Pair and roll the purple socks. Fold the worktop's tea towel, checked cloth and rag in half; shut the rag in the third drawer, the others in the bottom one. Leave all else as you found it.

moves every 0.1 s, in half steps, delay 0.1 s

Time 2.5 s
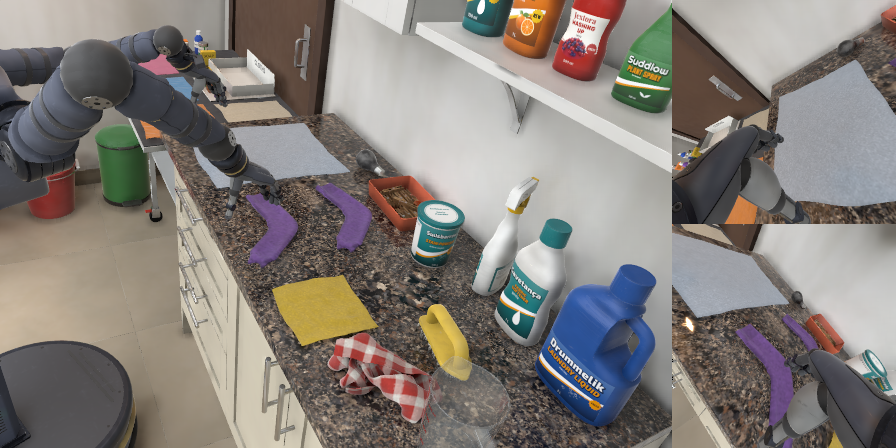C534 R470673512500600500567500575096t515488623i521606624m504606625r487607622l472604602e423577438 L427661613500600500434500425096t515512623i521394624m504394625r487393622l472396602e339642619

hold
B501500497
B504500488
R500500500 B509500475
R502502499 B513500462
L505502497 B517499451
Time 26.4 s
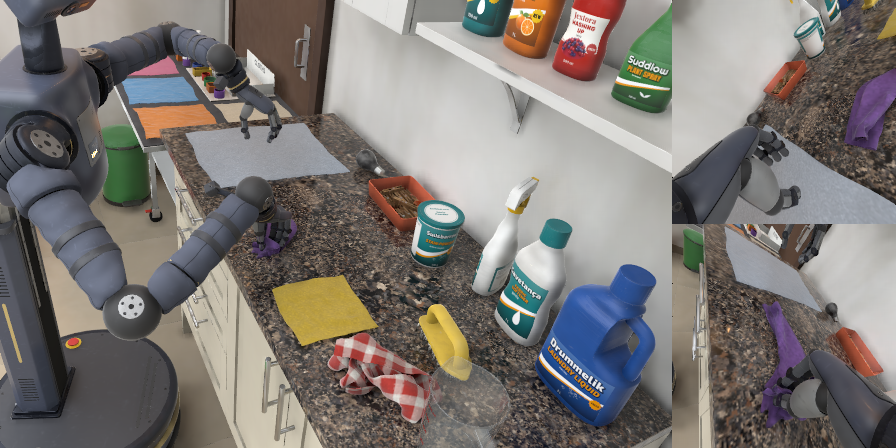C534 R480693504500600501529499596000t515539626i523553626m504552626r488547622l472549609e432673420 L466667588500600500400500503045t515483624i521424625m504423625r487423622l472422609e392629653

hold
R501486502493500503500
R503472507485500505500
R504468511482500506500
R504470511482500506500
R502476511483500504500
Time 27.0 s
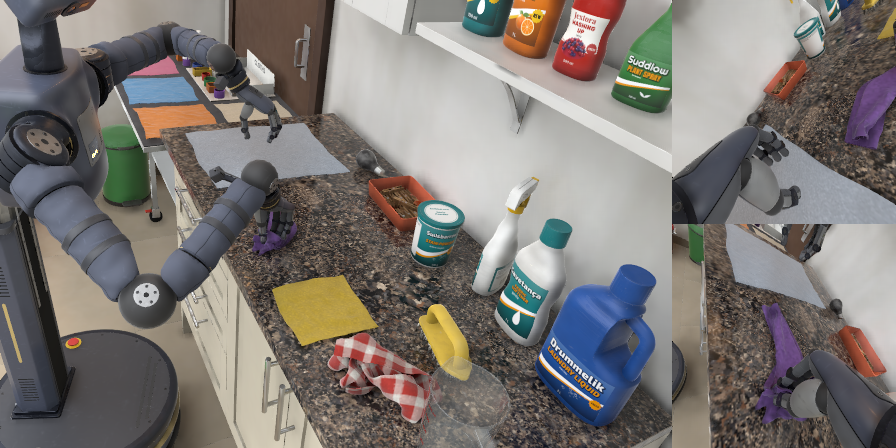C534 R480688505497599490529510595000t515539626i523553627m504552626r488547622l472549609e438670424 L466667588500600500400500503045t515483624i521424625m504423625r487423622l472422609e392629653

R504482511483500504500
R504488511480500506500
R505492514480500506500
R504496517480500506500
R504498519478500507500
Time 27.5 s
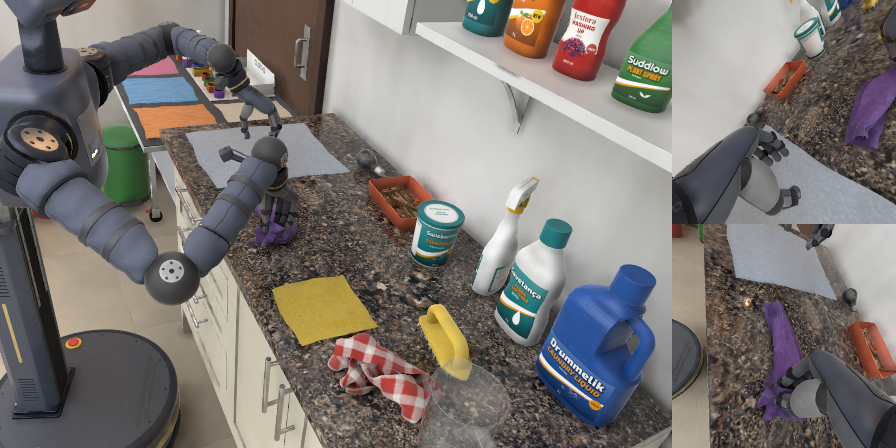C534 R481684508492595472528530591000t515540626i523553627m504552626r488547622l472549609e447663436 L466667588500600500400500503045t515483624i521424625m504423625r487423622l472422609e392629653

R506498520478500507500
R506498520478500505500e525468543
R506498520478500505500e525456535
R506500520478500507500e524452537
R504502517478500507500e522454538
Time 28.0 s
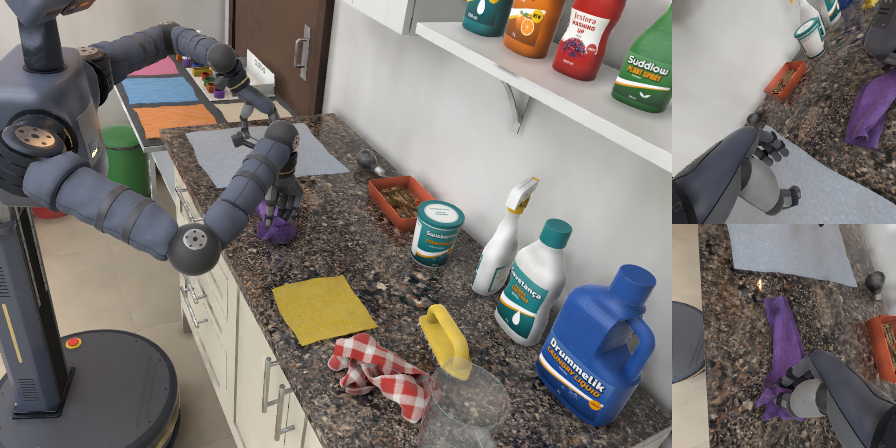C534 R482683513486587452525550583000t515540625i523553627m504552626r488547622l472549609e454653447 L466667588500600500400500503045t515483624i521424625m504423625r487423622l472422609e392629653

R504504517480500506500e518458537
R504506517480500506500e516460539
R505510515478500507500e514464546
R505512515478500507500e510466545
R505516515480500506500e508468545
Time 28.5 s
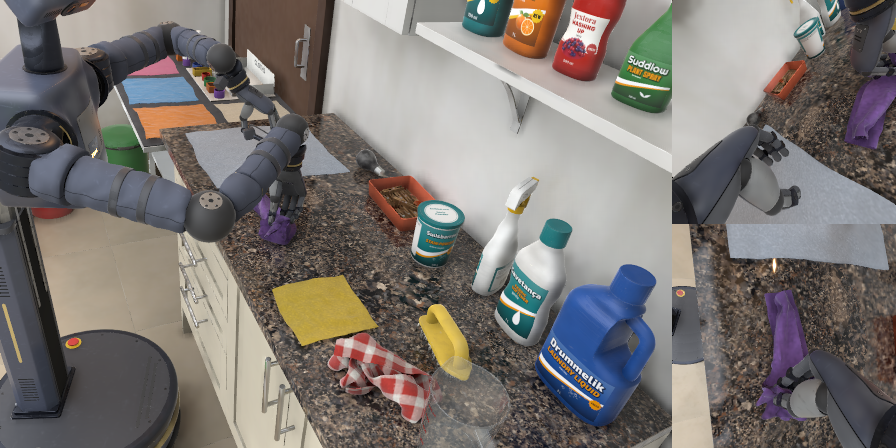C534 R483685516480574436522567571000t515540625i523553626m504552626r488547622l472549609e458643458 L466667588500600500400500503045t515483624i521424625m504423625r487423622l472422609e392629653

R505516515480498506500e507470551
R503516515480498506500e504474552
R502510509487500503500e501482531
R501504502
hold
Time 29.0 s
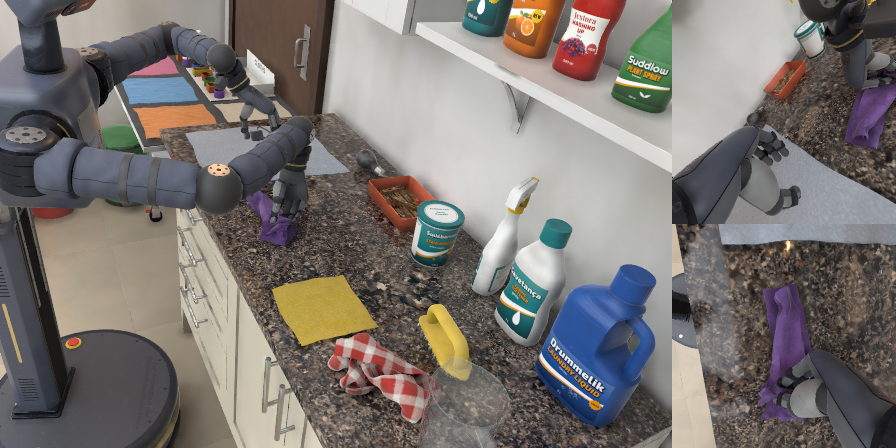C534 R484688519478564426519577561000t515540625i523553626m504552626r488547622l472549609e459638468 L466667588500600500400500503045t515483624i521424625m504423625r487423622l472422609e392629653

hold
hold
hold
R502502500
hold
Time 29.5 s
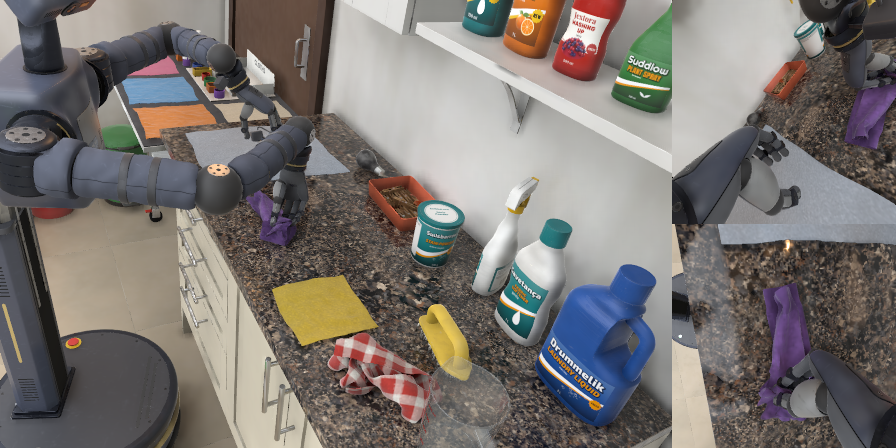C534 R484688519478564427519577561000t515540625i523553626m504552626r488547622l472549609e459637468 L466667588500600500400500503045t515483624i521424625m504423625r487423622l472422609e392629653

hold
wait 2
R500502502
R501502506
R502504509
R502504509
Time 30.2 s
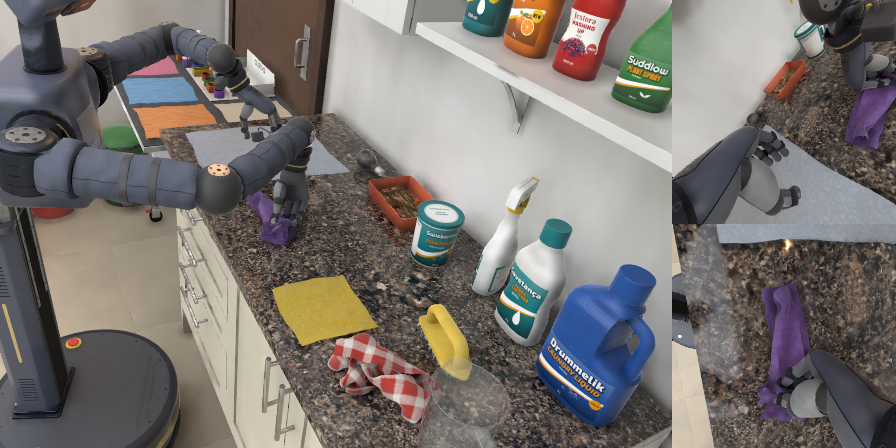C534 R485688520478564427519577561000t515540625i523553626m504552626r488547622l472549609e459638469 L466667588500600500400500503045t515483624i521424625m504423625r487423622l472422609e392629653

R503504507
R503504507
hold
hold
hold
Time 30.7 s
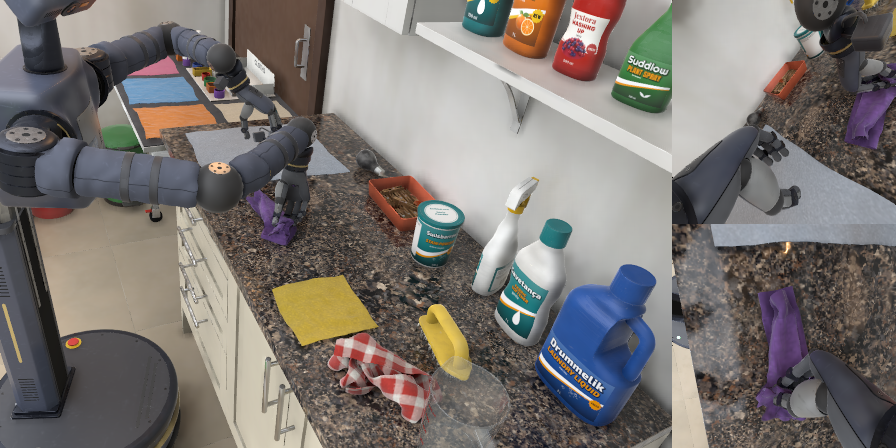C534 R485689521478564427519577561000t515540625i523553626m504552626r488547622l472549609e459638471 L466667588500600500400500503045t515483624i521424625m504423625r487423622l472422609e392629653

R500498500t504535483i496480491m501491495r500501500l500502500
R500496500t502517492i497493496m500500497r499507500l499507501
R500494500t501496498i499508500m500511500r500515500l499517501
Rt500488499i499511499m500511499r500517500l500517500
R500496500t501485500i499512499m500513501l501509499
R500494500m500507500l501505499
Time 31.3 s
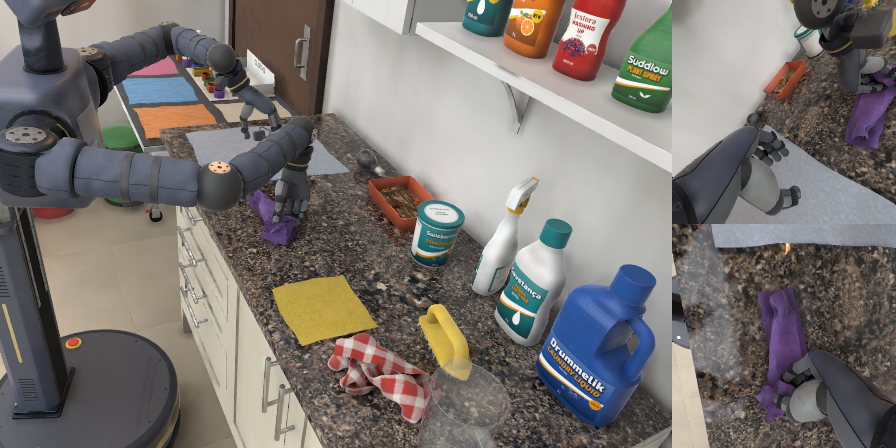C534 R485689521478564427519577562007t515538624i522559626m504560625r487560622l471563610e459638471 L466667588500600500400500503045t515483624i521424625m504423625r487423622l472422609e392629653

R500494500t500496500i500503499m500503500
R500496502i500499500r500501500
R501496506502500500500t500501500
R503494513502500499500
R506494520504500499500
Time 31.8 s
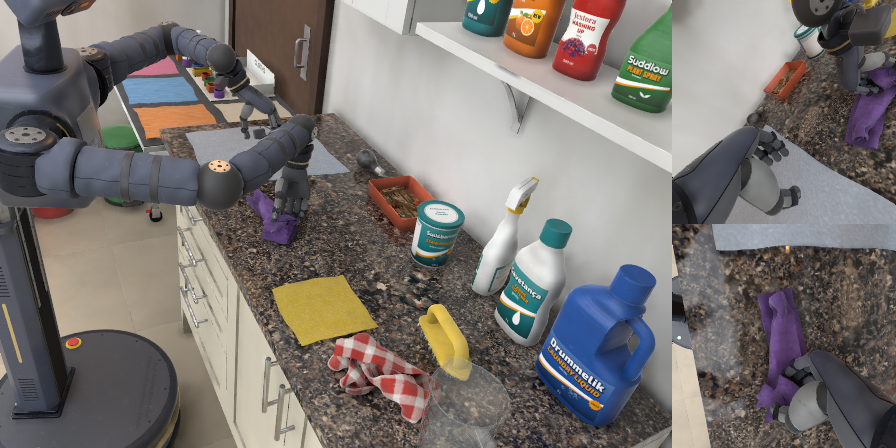C534 R485687522478565427519576562024t515527624i521566625m504566625r487566622l472568609e459637471 L466667588500600500400500503045t515483624i521424625m504423625r487423622l472422609e392629653

R507494524507500497500
R507494524509500498500
R507492522509500498500
R505490515509500496500
R504488511512500494500
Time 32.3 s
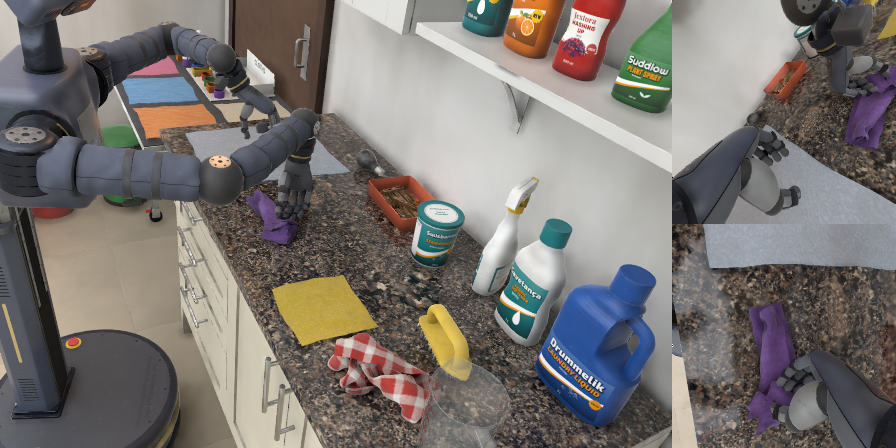C534 R487686528479569431520572566024t515527624i521566626m504566625r487566622l472568609e459637475 L466667588500600500400500503045t515483624i521424625m504423625r487423622l472422609e392629653

R503484507517498496500
R501480504520496494500
R501476502524496493500
R500474502526496494500
R500472500530496493500
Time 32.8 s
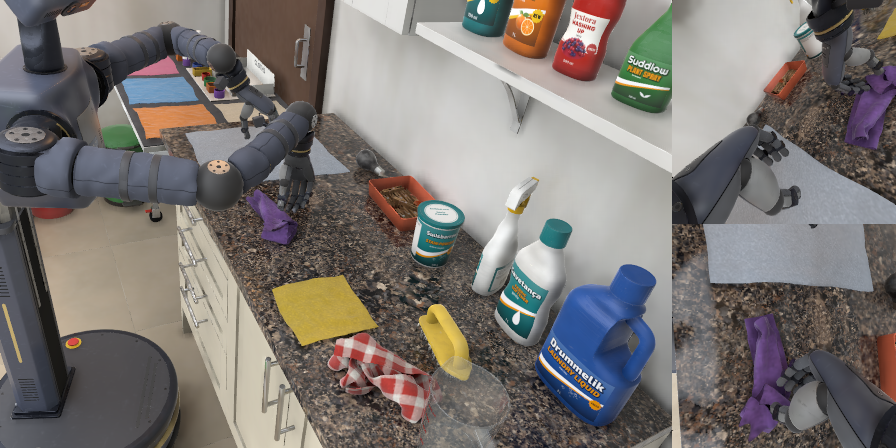C534 R488681531485582445522557579024t515527624i521566626m504566625r487566622l472568609e459636466 L466667588500600500400500503045t515483624i521424625m504423625r487423622l472422609e392629653

R499472498530496493500
R499480498519498496500
R500494500506498499500
hold
L500500502
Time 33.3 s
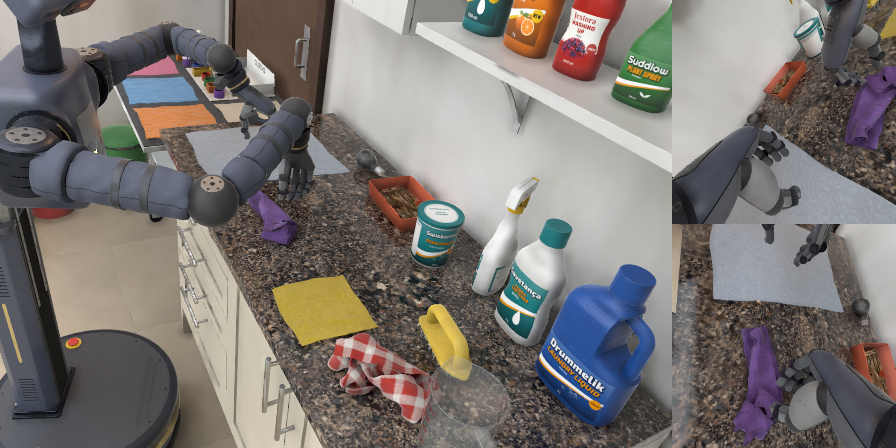C534 R488677531490591459521542588024t515527624i521566626m504566625r487566622l472568609e459638458 L466667588500600500400500503045t515483624i521424625m504423625r487423622l472422609e392629653

R499500496502502499500t500496500i500505500m500504500r500505500l500505500
R494498482515502495500t500487500i500513500m500513500r500513500l500514500e494504454
R491498467529502492500t500482500i500518500m500516500r500514500l500516500e486516419
R489500460533504491500m500514500r500512500l501512500e478530409
R488500462533504491500r500508500
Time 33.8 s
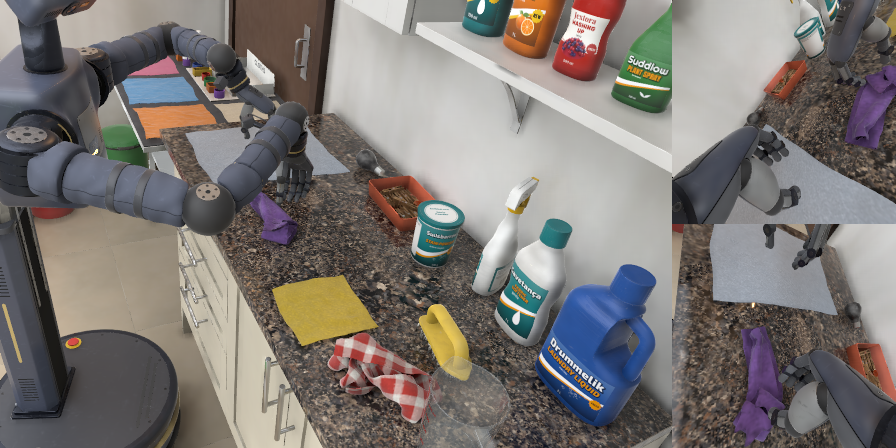C534 R487677527493596472524529593051t515514624i521580626m504580625r487579622l472582609e456641444 L466667588500600500400500503045t515483624i521424625m504423625r487423622l472422609e392629653

R489502467530502493500l500503500
R491502469529502492500l500502500
R490502471524502493500
R492504473522502495500
R493506478519502496500
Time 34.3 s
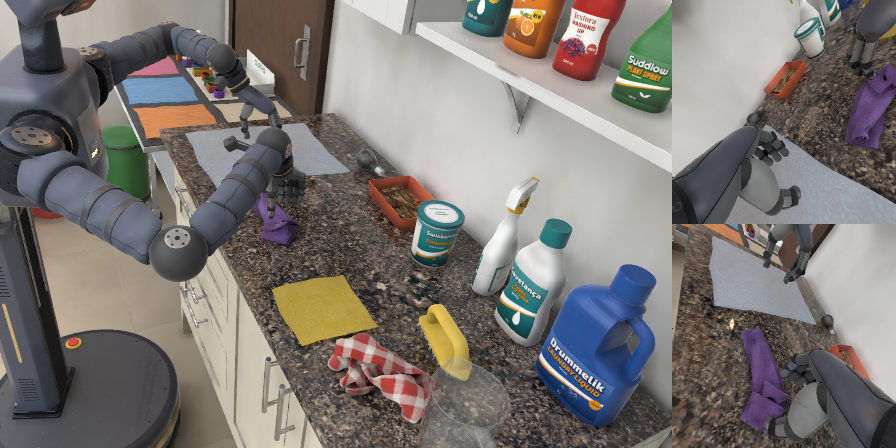C534 R485677520500600498527502596061t515509624i521584626m504584625r487585622l472587609e447649426 L466667588500600500400500503045t515483624i521424625m504423625r487423622l472422609e392629653

R494506482517502496500
R496506489511502496500
R497506493507502497500
R499508496504500499500
R499512498
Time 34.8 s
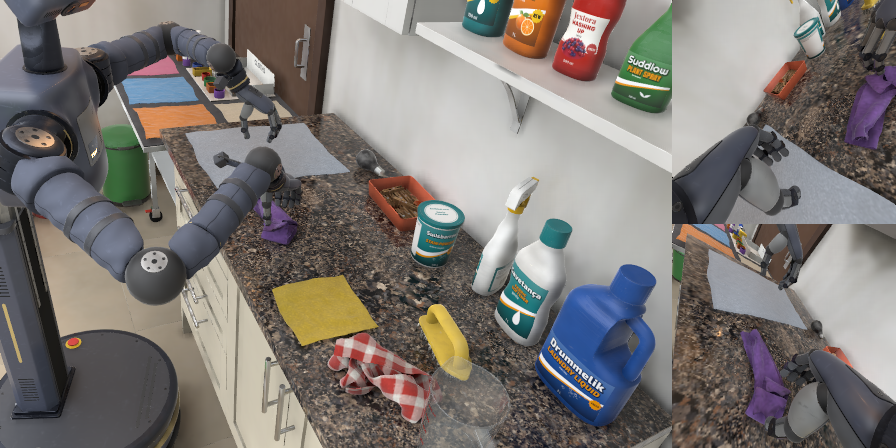C534 R484679517504599510529490595061t515509624i521584626m504584625r487585622l472587609e442652419 L466667588500600500400500503045t515483624i521424625m504423625r487423622l472422609e392629653

R500516500
R500520500
R500524500
R500526500
R500528500
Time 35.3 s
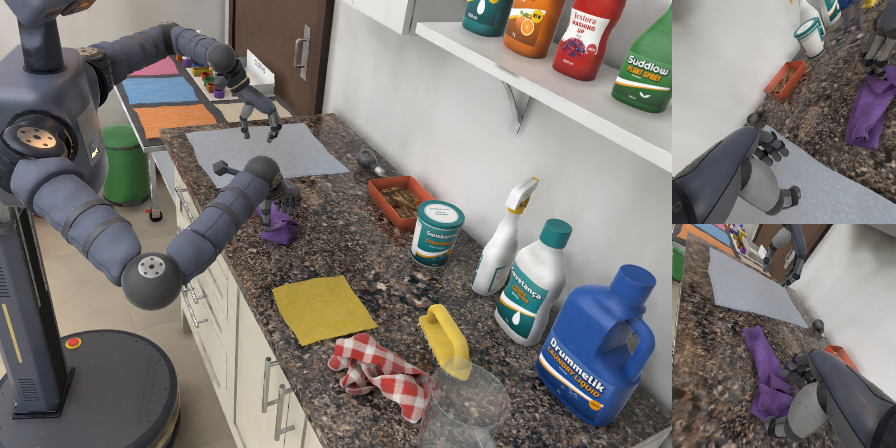C534 R484684517503599510529489595061t515509624i521584626m504584625r487585622l472587609e441655419 L466667588500600500400500503045t515483624i521424625m504423625r487423622l472422609e392629653

R500526500
R498518500
hold
R500500500
hold
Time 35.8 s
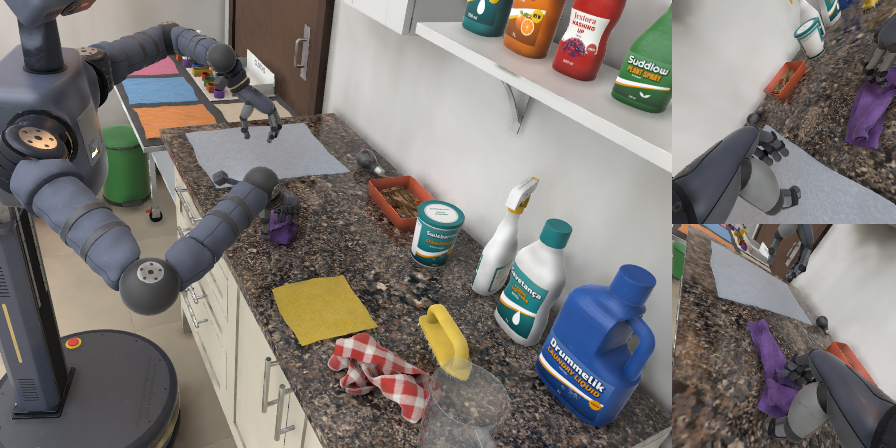C534 R484689517503599510529489595061t515509624i521584626m504584625r487585622l472587609e441657419 L466667588500600500400500503045t515483624i521424625m504423625r487423622l472422609e392629653

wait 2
R500500500498500501500t500506500i500495500m500495500r500495500l500496500
R498502500495500503500
R498502500493500503500m500495500l500496500
R500502502494500501500t500504500i500495500m500495500r500495500l500496500
R500502502t500504500i500495500m500495500r500495500l500496500
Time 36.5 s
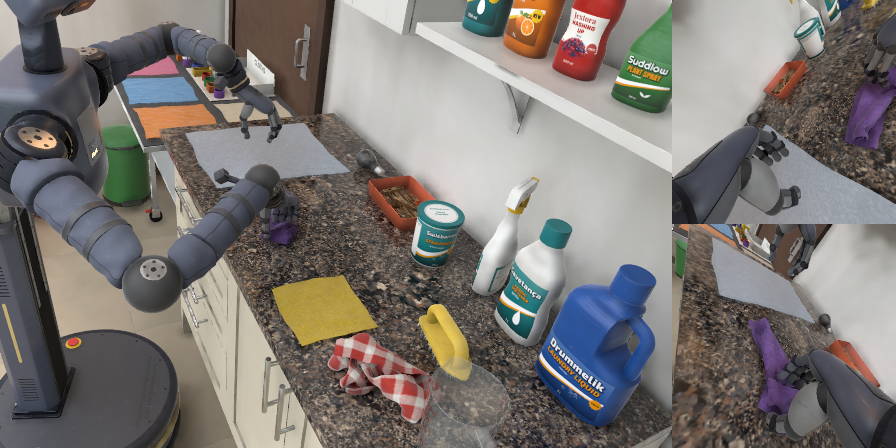C534 R483689517502600506529493596050t515514624i521579626m504579625r487580622l472582609e442656420 L466667588500600500400500503045t515483624i521424625m504423625r487423622l472422609e392629653

R498502500498500501500i500495500m500495500r500494500l500496500
Rt500504500i500494500m500495500r500494499l500496500
Rt500504500i500494500m500495500r500494499l500496500
R499500498t500504500i500494500m500495500r500494500l500496500
R499500498502500499500t500504500i500494500m500495500l500496500
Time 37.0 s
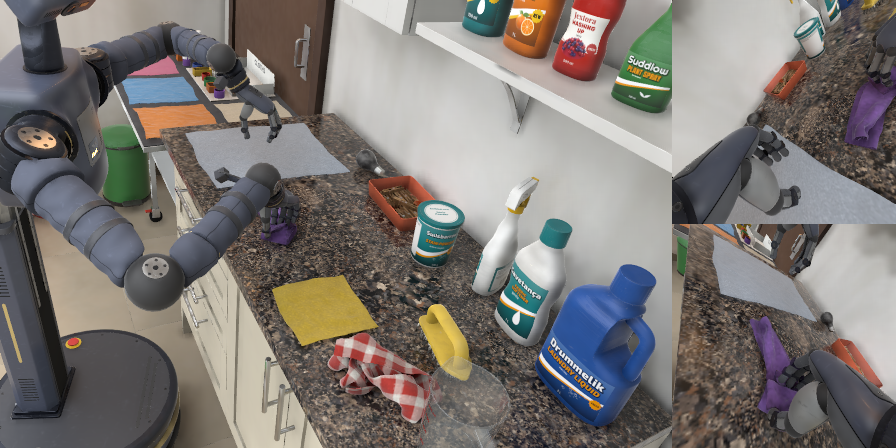C534 R483689517501600505529495596037t515520624i521571626m504571625r487571621l472576609e442656421 L466667588500600500400500503045t515483624i521424625m504423625r487423622l472422609e392629653

R499500498t500504500i500494500m500495500r500495500l500496500
R499500498502500499500t500504500i500494500m500495500r500495500l500495500
R499500498504500499500t500504500i500494500m500495500r500494500l500495500
R499500496504500499500t500504500i500494500m500495500r500495500l500495500
R499500496504500499500t500505500i500494500m500495500r500495500l500495500
